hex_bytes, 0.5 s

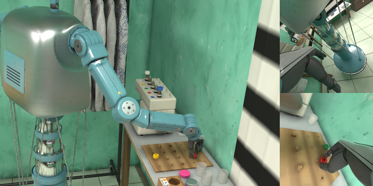R 309 963 1579, 0 100 0, 63 0 77, 9, tips 15 30 124, 16 64 125, 7 44 69. L -458 923 1982, -7 100 6, -62 -9 78, 96, tips 15 12 123, 21 -106 124, 4 -106 125. Base. Camera 1752, 3 40 92, 100 -6 0

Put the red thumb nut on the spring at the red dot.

9A5829411800800800FFF8008008008008008008018017D7800800800800800800000800800800800800800800800800800800800
